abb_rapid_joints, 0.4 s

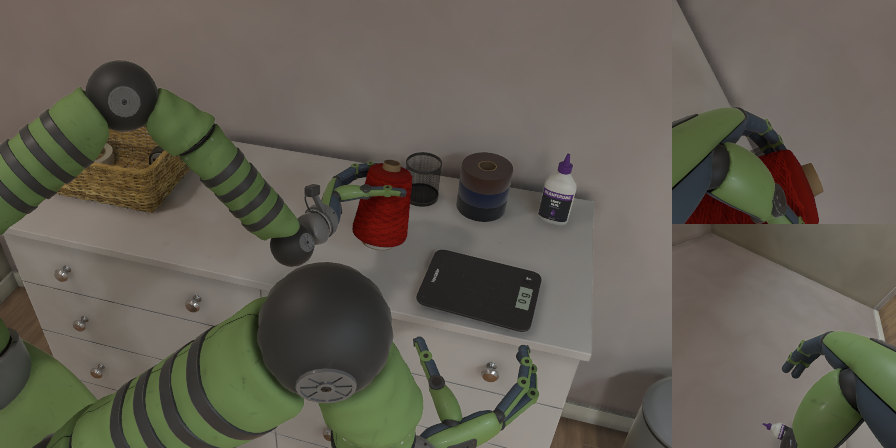R joints 27 26 -18 140 -43 -91 92, 548 -410 241, 79 59 16, 60 -80 -1, 118, tips 15 -28 141, 23 110 144, 6 110 144. L joints -23 62 -1 96 36 -72 66, 819 -21 190, 90 -43 5, -43 -89 15, 90, tips 15 13 144, 22 -92 144, 5 -93 145. Torso joints 462. Camera 4 -708 944, 54 56 -63, 71 -70 0
T_ROB_R: MoveAbsJ [27.4,25.6,-17.6,140.1,-42.9,-91.2,92.2], vmax, fine, tool0;
T_ROB_R: g_MoveTo 118.1;
T_ROB_R: Set_thumb [15.1,-27.7,140.8];
T_ROB_R: Set_index [23.2,110.2,143.8];
T_ROB_R: Set_middle [6.2,110.4,143.8];
T_ROB_L: MoveAbsJ [-23.2,61.8,-1.1,95.7,35.9,-72.0,66.5], vmax, fine, tool0;
T_ROB_L: g_MoveTo 90.3;
T_ROB_L: Set_thumb [15.4,13.1,143.7];
T_ROB_L: Set_index [22.4,-91.6,144.0];
T_ROB_L: Set_middle [5.2,-92.8,144.6];
Set_torso [462.5];

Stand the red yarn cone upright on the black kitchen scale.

T_ROB_R: MoveAbsJ [27.4,25.7,-17.6,140.1,-42.9,-91.2,92.1], vmax, fine, tool0;
T_ROB_L: MoveAbsJ [-28.0,75.7,-0.3,75.7,33.9,-74.2,63.6], vmax, fine, tool0;
T_ROB_L: g_MoveTo 75.3;
T_ROB_L: Set_thumb [18.3,-21.7,149.2];
T_ROB_L: Set_index [21.1,-64.9,140.1];
T_ROB_L: Set_middle [5.2,-72.8,140.6];
